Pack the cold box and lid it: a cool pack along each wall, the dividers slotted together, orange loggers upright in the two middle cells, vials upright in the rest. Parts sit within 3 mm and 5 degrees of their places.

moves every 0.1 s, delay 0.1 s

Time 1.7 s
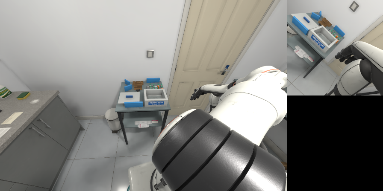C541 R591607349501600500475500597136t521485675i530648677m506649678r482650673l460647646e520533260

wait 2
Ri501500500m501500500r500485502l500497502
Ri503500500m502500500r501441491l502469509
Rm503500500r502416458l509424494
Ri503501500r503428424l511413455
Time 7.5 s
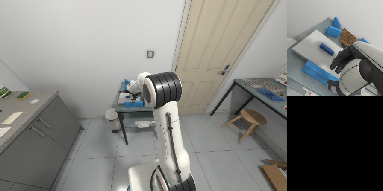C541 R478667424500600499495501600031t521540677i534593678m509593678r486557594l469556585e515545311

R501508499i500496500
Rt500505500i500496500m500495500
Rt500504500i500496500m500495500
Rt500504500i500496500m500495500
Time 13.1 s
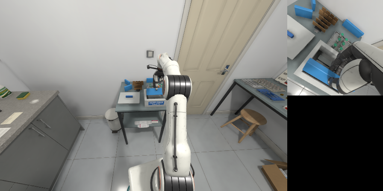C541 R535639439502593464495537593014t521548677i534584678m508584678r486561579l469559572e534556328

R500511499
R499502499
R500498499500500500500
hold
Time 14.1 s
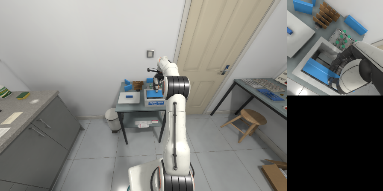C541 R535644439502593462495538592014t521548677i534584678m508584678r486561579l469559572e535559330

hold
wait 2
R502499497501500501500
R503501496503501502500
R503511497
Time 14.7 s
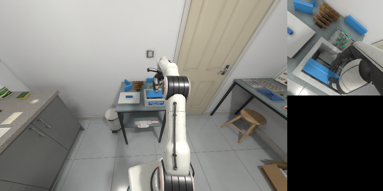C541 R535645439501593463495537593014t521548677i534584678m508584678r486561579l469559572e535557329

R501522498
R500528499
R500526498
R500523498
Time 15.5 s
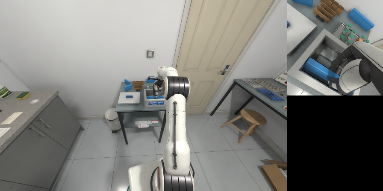C541 R536663438500593464495536593014t521548677i534584678m508584678r486561579l469559572e536560332

R500504498t500499500i500501500m500501500
Rt500499500i500501500
Rt500499500i500502500m500502500
R500497502497500499500t500498500i500502500m500502500
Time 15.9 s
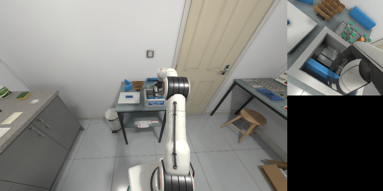C541 R536665438500593465495535593018t521546677i534586678m509586678r486561579l469559572e536560332

R500496504493500499500t500496500i500504500m500504500
R500495503489500500500
R500493500486500500500t500499500i500503500r500499502l500499502
R500493496486500499500
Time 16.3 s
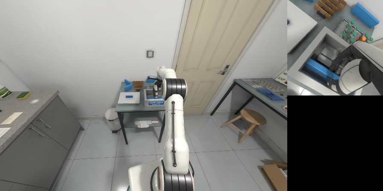C541 R536664439501590456496544590025t521543677i534589678m509589678r486561579l469559572e536566337

R499494492488500499500
R500495489493500500500
R501494490
R501489493505500500500r500499503l501498503
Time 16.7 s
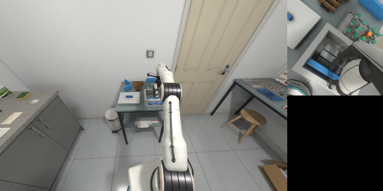C541 R536661435501581442496558581026t521543677i534590678m509590679r486560582l469558574e536575343

R500484496510500500500i500499500r500500505l501498505
R500487497508500500500r500499506
R500495498r500499503
Rr499500503l500500502
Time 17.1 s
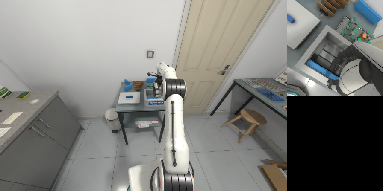C541 R536656435501587450496550587025t521543677i534590678m509590678r486559587l469556579e536565336

Rr499500503l500500502
R500497499l501500502
R500489499r500500503l501500502
R500478499l501500502
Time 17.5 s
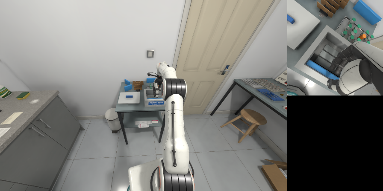C541 R536656434501586450496550586025t521543677i534590678m509590678r485559590l469556581e535565336

R500467499r500499502l500500503
R500458499
R500452499r500499501
R500450499r500499501
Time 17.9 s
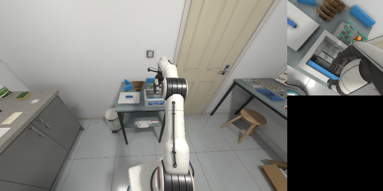C541 R536643434501587450496550587025t521543677i534589678m509590678r485558592l469556584e535563334

R500455499
R500462499
R500472498
R500481498
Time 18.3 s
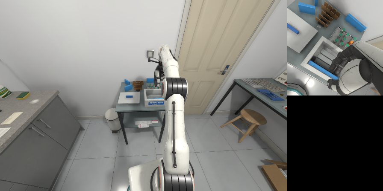C541 R536623435501587451496549587025t521543677i534589678m509590678r486557593l469556584e535563335

R500490498
hold
hold
hold
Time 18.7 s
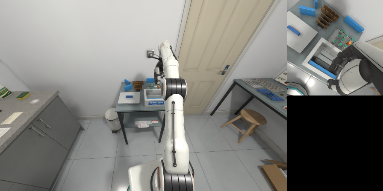C541 R536619434501587450496550587025t521543677i534589678m509590678r486557593l469556584e535564336

hold
R500500499
hold
hold
hold
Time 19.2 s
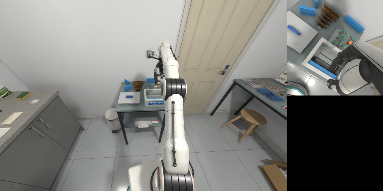C541 R536619434501587450496550586025t521543677i534589678m509590678r486557593l469556584e536565336

B502501499
B508505497
B517511493
B527516489
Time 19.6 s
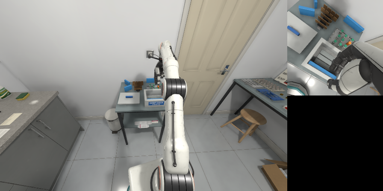C541 R536619435501587450496550587025t521543677i534589678m509590678r486557593l469556584e535565337

B536521486
B543525483
R499500499 B548528480
B553531478
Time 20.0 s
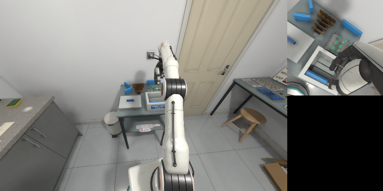C541 R536619435501587450496550587025t521543677i534589678m509590678r486557593l469556584e537565334

B556533477
B558534477
B559533477
B557532477
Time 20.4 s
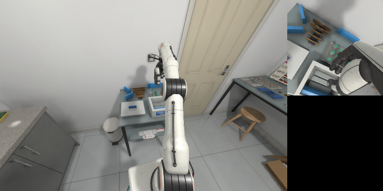C541 R536619434501587450496550586025t521543677i534589678m509590678r486557593l469556584e538565333

B553531478
B549529480
B543526482
B537521485
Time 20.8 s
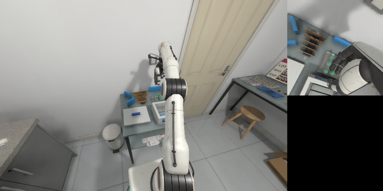C541 R536619434501587450496550586025t521543677i534589678m509590678r486557593l469556584e536564335

B528516489
B519512492
B510507495
hold
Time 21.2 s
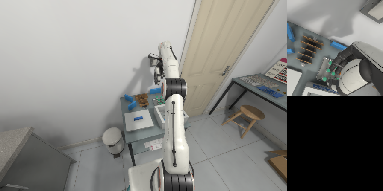C541 R536619434501586450496550586025t521543677i534589678m509590678r486557593l469556584e536564335

hold
hold
hold
hold
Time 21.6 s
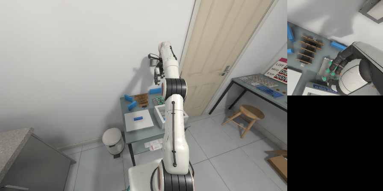C541 R536619434501587450496550586025t521543677i534589678m509590678r486557593l469556584e536565336

hold
hold
hold
R500498499e500507502
Re500515504
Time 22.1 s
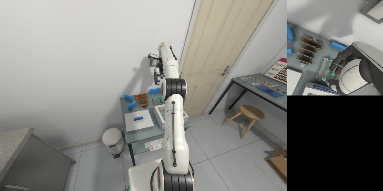C541 R536619434501587450496550586025t521543677i534589678m509590678r486557593l469556584e536565336

Re500521505
Re500525507
Re500528508
Re500530510
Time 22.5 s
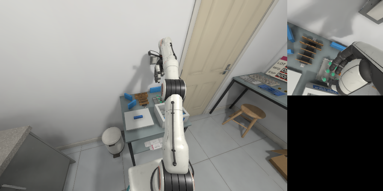C541 R536613434501587450496550587025t521543677i534589678m509590678r486557593l469556584e536566337

R500500498e500529510
Re500524509
R500501498
R500500498
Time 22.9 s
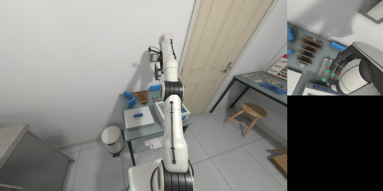C541 R536607434501587450496550587025t521543677i534589678m509590678r486557593l469556584e536571341

hold
hold
Ri500501500
Rt500489502i501516500m500506500r500500502
Rt499459502i501549496m500527500r499503521l501498509
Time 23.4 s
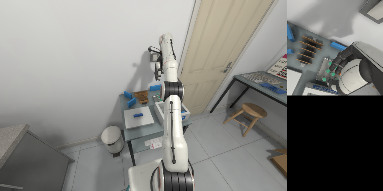C541 R536607434501587450496550586029t521542677i534593679m509591678r486557594l469556584e536572341

Rt499429490i499573483m499567489r496537556l499508541
Rt498425478i498571474m497580476r493593559l492557563
Rt498444472i495544477m497564471r497615530l485615530
Rt500471480i496520487r501585499l486610495
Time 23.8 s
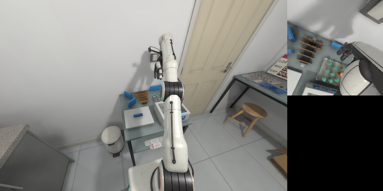C541 R536608434501587450496550586136t519459661i533674656m506673658r480640660l461610650e536572341

Rt502489490i497510491m499513490r503537488l494568468
Rt502496495r501518490l501519482
Rl501508490
R500500499501501500500
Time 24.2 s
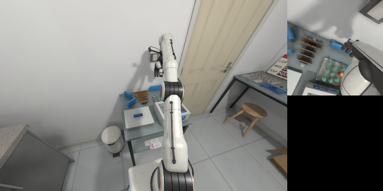C541 R536607434501587450496550586136t521448649i530684647m505685649r482684644l456677619e536572341

R502504503503505500500
R504509507505509501500
R506514512508514502500
R507518517511518502500
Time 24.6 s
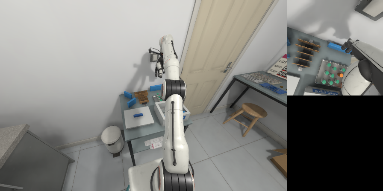C541 R537611437496589454504546589136t521447649i530684647m505685648r482686643l455680615e536567338

R508521520513521502500
R508524521514523503500
R509525522515525503500
R509525522515525502500
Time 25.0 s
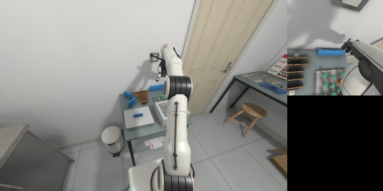C541 R539621447481595474531531590136t521447649i530684647m505685648r482686643l455680615e537558330

R508525521515525502500
R507526521515524502500
R507526521515524501500
R506526520514523501500
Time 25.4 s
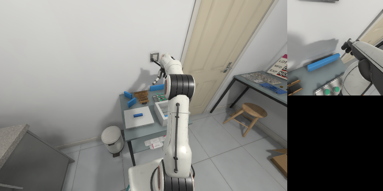C541 R543634460473596506565514574136t521447649i530684647m505685648r482686643l455680615e535554326

R505524519513522502500
R505524519513522502500
R505523518513521501500
R503523518512520501500
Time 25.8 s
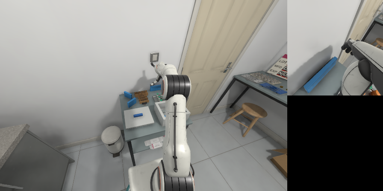C541 R545643468475593528584505555136t521447649i530684647m505685648r482686643l455680615e533556327

R503521517511518501500
R503518515510516501500
R502513511508512501500
R501508507505508501500
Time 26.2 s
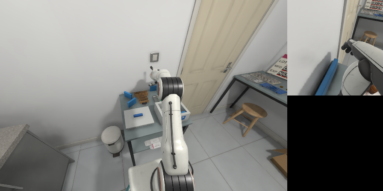C541 R547652477484586548595501531136t521447649i530684647m505685648r482686643l455680615e530563334

R500504503503504500500
hold
hold
hold
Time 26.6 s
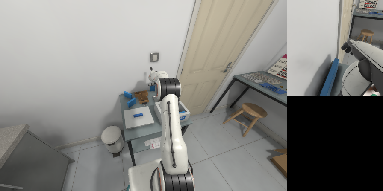C541 R547653478486585551596500527136t521447649i530684647m505685648r482686643l455680615e529564336

R497506502t500503502i500497504m500496504r500496504l501497504
R493514505500501500500i500499501m500498500
R492517506t500502501i500498502m500498502r500498502l501498502
R494513506t500502502i500499501m500499501r500499501l500499501
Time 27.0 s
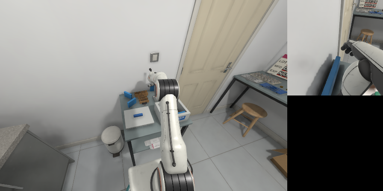C541 R545658480486585551596500526136t521450651i530683649m505683650r482683646l456677619e528568338

R497509505t500506505i500496503m500497503
R498508504t500501501i500501500m501500500
R499504502t500499499i500500501m500500501l500500501
hold
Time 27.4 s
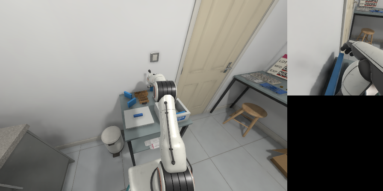C541 R544662482486585551596500526136t521452653i530682650m506682652r482682647l456677619e527571341

hold
Rt501503502i500497503m500497503r500498503l501499501
Rt501506507i500491508m500491508r500492508l502495507
Rt500512511i500487512m500487512r500488512l503491511
Rt500511509i500488511m500488511r500487511l503491510
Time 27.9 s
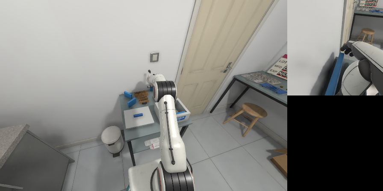C541 R544662482486585551596500526136t522455656i529676656m506677658r482678652l458674623e527571341

Rt500503504i501500500m500498502r500495505l502495505
Rt500503500i500499498m500501497r500498502l501497503
Rt500507502i499498499m500500497
Rt498503499i499498500m500500498
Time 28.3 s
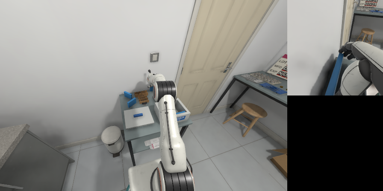C541 R544662482486585551596500526136t523459660i530672659m506673661r482670660l460665632e527571341

Rt498502501i499498501m500499500r500499500
hold
hold
R500499499
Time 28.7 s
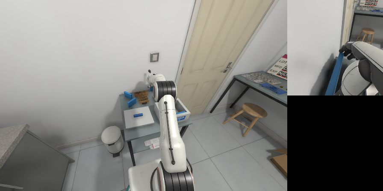C541 R544662482486585551596501526136t522460659i530673659m505672660r482668660l460665632e527571341

R500498499
R501496498
R501494498t499501501m501499501
R501494498
Rt500501501i500499501
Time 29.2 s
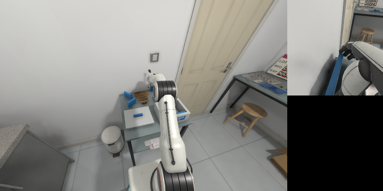C541 R544661482486585551596500526136t521461660i529671660m506672661r482668660l460665632e527570340

Rt500502501
Rt500497499i501501500m499499501r500499501l500498502
Rt500501502i501498503m499497504
hold
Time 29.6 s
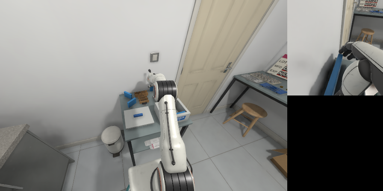C541 R544660482486585551596500526136t521462661i529671661m506671662r482668660l460665633e527570340

Rt500503502i500496504m500496504r500499501
R500498500t500502500i499500500m500500499
Rt500504501i500501499
Rt500503502i500497501m500498501r500496503l500496503
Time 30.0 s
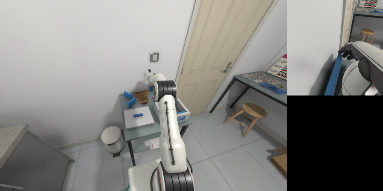C541 R544660482486585551596500526136t521464663i530669663m505669665r482667662l460663634e527570340

Rt501503502
Ri500495503m500496503r500496503
R500500499t500502501i500499501m500499500r499500500l500501500
R500501499t500501500i500502499m500502498r500503498l500503498
